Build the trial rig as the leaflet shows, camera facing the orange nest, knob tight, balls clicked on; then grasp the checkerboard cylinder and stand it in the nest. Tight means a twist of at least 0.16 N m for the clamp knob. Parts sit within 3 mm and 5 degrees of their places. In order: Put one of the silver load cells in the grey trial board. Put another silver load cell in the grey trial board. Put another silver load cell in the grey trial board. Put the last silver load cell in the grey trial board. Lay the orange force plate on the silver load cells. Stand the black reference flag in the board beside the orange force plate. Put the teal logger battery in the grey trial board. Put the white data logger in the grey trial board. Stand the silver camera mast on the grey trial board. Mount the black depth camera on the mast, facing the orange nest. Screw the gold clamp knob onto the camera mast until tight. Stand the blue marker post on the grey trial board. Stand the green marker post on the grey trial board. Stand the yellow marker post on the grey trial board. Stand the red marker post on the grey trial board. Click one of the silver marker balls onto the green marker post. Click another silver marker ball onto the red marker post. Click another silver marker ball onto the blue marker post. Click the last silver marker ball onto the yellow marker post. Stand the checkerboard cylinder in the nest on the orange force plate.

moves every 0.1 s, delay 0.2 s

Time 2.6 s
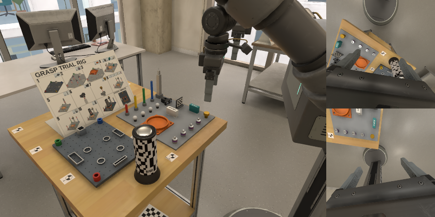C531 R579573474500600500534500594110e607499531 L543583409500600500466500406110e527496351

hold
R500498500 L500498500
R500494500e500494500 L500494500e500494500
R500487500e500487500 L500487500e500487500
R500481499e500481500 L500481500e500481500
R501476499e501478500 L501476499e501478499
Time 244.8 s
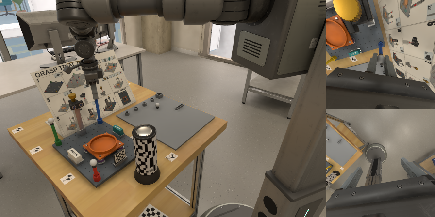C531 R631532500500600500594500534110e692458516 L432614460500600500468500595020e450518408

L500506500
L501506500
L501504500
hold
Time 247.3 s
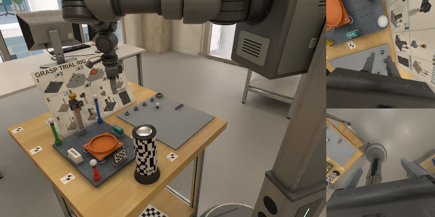C531 R631532500500600500594500534110e692458516 L455615472500600500468500595033e452519420

L545520525500500500500
L546521526
L546522526e518514540
L545523525
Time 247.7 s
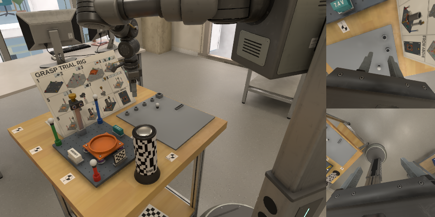C531 R631532500500600500594500534110e692458516 L472622482500600500468500595044e455524431

L539524521
L532525517
L520523511
L511518506
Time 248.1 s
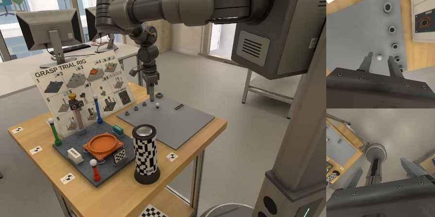C531 R631532500500600500594500534110e692458516 L492634493500600500468500595044e466533450

L505512503
L502507501
L500502500
hold
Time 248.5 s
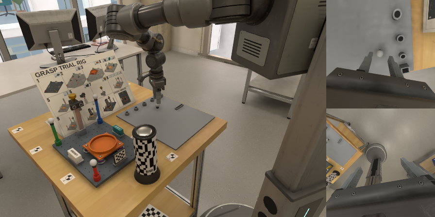C531 R631532500500600500594500534110e692458516 L497640495500600500468500595044e469537453

hold
hold
L500506499
L500512499
L500515499
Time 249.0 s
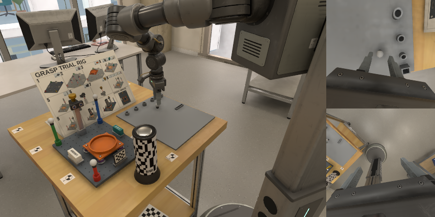C531 R631532500500600500594500534110e692458516 L497641495500600500468500595044e469538453

L501514499
L501510500
L500506500
hold
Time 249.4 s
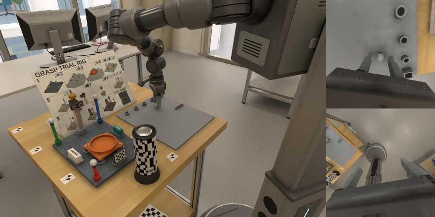C531 R631532500500600500594500534110e692458516 L497646495500600500468500595044e470541453

hold
L500499499500500500460
L500500499500500500460
L500500500500500500460
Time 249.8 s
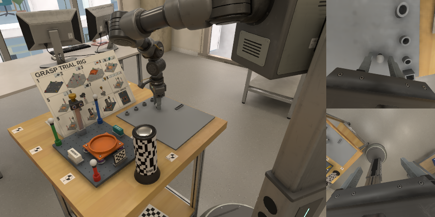C531 R631532500500600500594500534110e692458516 L497648495500600500468500595044e471542453

hold
hold
hold
hold
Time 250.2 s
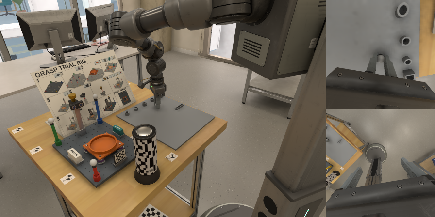C531 R631532500500600500594500534110e692458516 L497648495500600500468500595020e471542453

hold
L500493500
L500487500
L500484500
L501485500
L500489500
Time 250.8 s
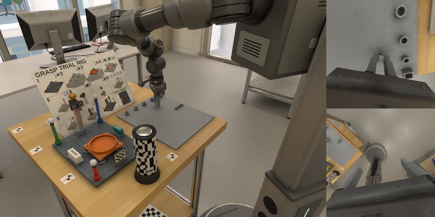C531 R631532500500600500594500534110e692458516 L496644495500600500468500595020e469540452

L500494500
L500498499
hold
hold
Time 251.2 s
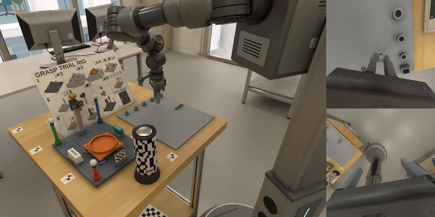C531 R631532500500600500594500534110e692458516 L497641495500600500468500595020e469538452

hold
L499497492
L497494482e490494487
L494489467e483490476
L492486455e478489465
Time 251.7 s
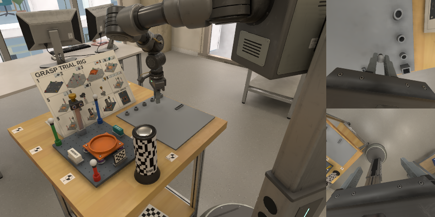C531 R631532500500600500594500534110e692458516 L496640494500600500468500595020e468538451

L491484448e476487457
L490484445
L490483445
L491484446
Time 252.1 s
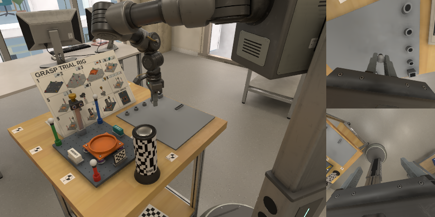C531 R631532500500600500594500534110e692458516 L493634474500600501468499595020e457532433

L491483446
L491484446
L491483445
L491484446
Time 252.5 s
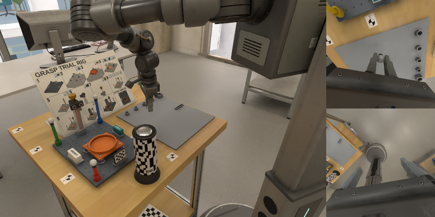C531 R631532500500600500594500534110e692458516 L489628454500600500468500595020e452528416

L491485446
L491487448
L492492456
L494498464
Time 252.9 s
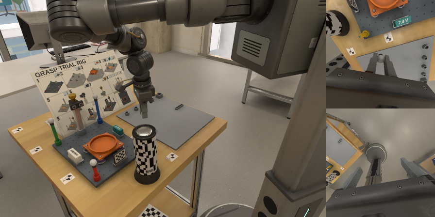C531 R631532500500600500594500534110e692458516 L485621431500600500468500595020e450523390

L496506478
L498511490
L499510497
L500506500
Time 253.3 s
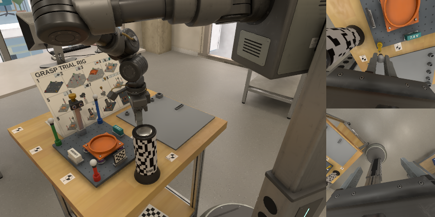C531 R631532500500600500594500534110e692458516 L482620416500600500468500595020e454518372

L500502500
hold
hold
hold
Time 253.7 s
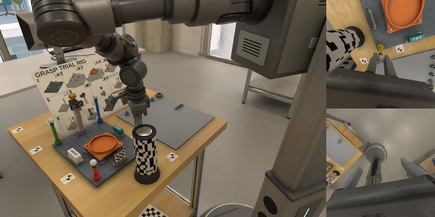C531 R631532500500600500594500534110e692458516 L482623415500600500468500595020e454519372

L500504500
L500507500
L500509500
L500508500
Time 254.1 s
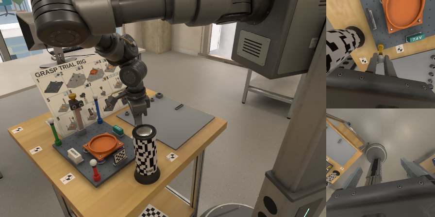C531 R631532500500600500594500534110e692458516 L482623415500600500468500595020e454519372

L500506500
L500504500
L500504500
hold
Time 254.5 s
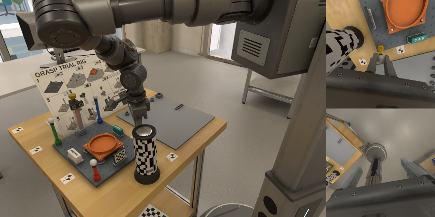C531 R631532500500600500594500534110e692458516 L482626415500600500468500595020e453520374

hold
L500500500
L500496499
L500494500
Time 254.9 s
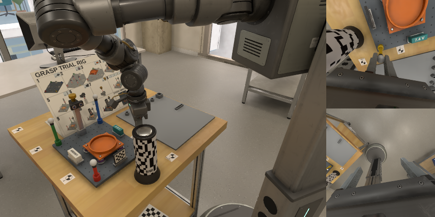C531 R631532500499600500594500534110e692458516 L482626415500600500468500595020e453520374

L500495500
L501497500
hold
hold
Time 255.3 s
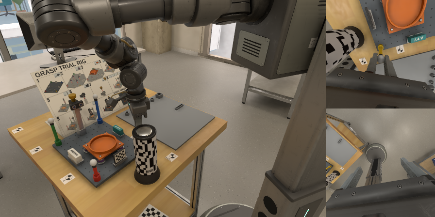C531 R631532500500600500594500534110e692458516 L482624415500600500468500595020e454519373

hold
L500503500
L500506500
L500506500
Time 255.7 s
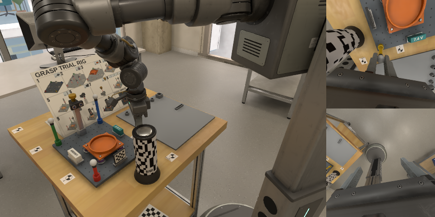C531 R631532500500600500594500534110e692458516 L482624415500600500468500595020e454519373

L500504500
hold
L500503500500500500514
L500503500500500500513
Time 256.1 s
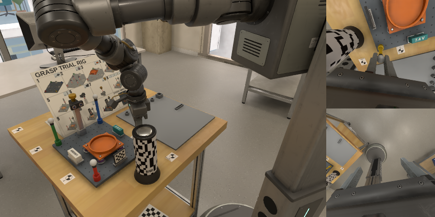C531 R631532500500600500594500534110e692458516 L482626415500600500468500595020e453520374

hold
hold
hold
hold
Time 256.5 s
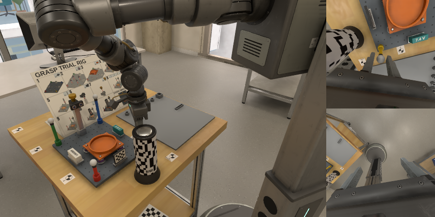C531 R631532500500600500594500534110e692458516 L482627415500600500468500595033e453520374

hold
hold
hold
hold
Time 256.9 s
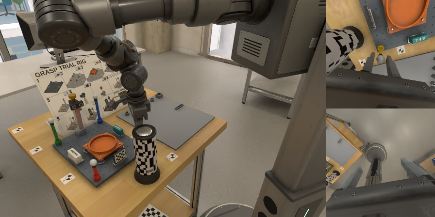C531 R631532500500600500594500534110e692458516 L482627415500600500468500595033e453520374

L500493500
L500485500
L500477502
L501470505500500500540
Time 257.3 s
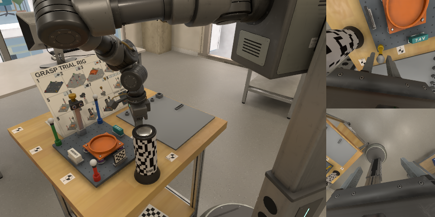C531 R631532500500600500594500534110e692458516 L482625415500600500468500595033e454519373

L500464512500500500540
L499461519500500500540
L499464521500500500540
L500469520499500500540
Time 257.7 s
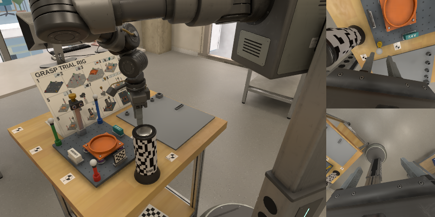C531 R631532500500600500594500534110e692458516 L482613417500600500468500595042e454517371

L500478516
L500485511
L500492507
hold
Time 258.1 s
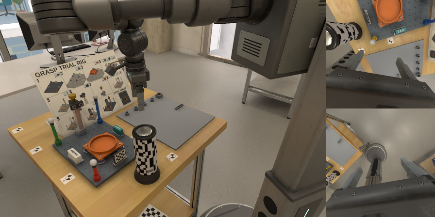C531 R631532500500600500594500534110e692458516 L482600426500600500468500595097e452516377

L500499502
hold
hold
hold
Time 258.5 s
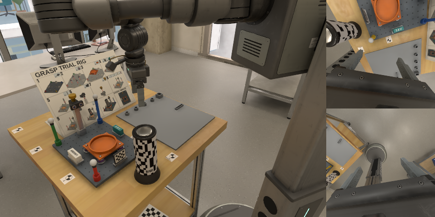C531 R631532500500600500594500534110e692458516 L482598427500600500468500595097e452516378

B496500503
B484500513
B468499527
R501498493 L501499493 B457499537
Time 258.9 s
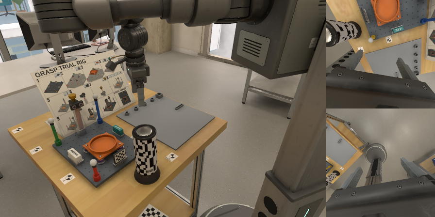C531 R631533500500600500594500534110e692458514 L482598426500600499468501595097e453516374

B453498540
L502499493 B459499535
B472499523
B488500509
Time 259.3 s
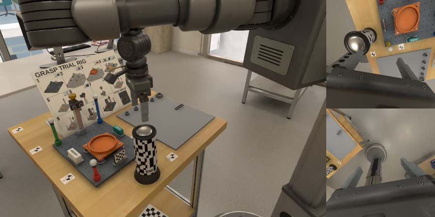C531 R627532483500600500590500544110e686458505 L488598393500600500457500590097e465516339

R498504514 L498501513
hold
R499501503
hold
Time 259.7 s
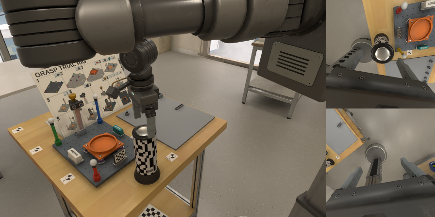C531 R627532479499600501588500547110e685458504 L490598385500600500455500589097e467516333

hold
hold
hold
hold
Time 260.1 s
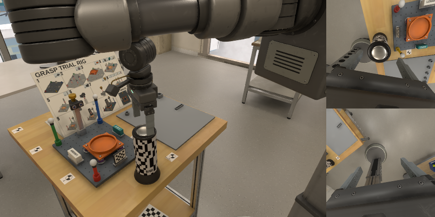C531 R627532479500600500589500547110e686458504 L490598386500600500455500589097e467516334

hold
L500501499
L501504495
L502507494
